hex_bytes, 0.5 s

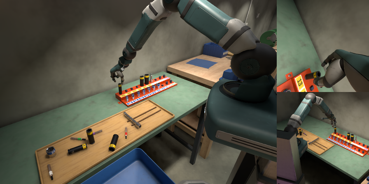R -143 417 889, 9 98 16, -87 0 49, 28, tips 15 17 125, 15 76 125, 6 44 74. Base. Camera 554, -1 49 87, 100 3 0

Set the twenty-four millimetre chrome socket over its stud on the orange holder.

B8389A6AF7CF85C722B60800800800800800800800800800800800800
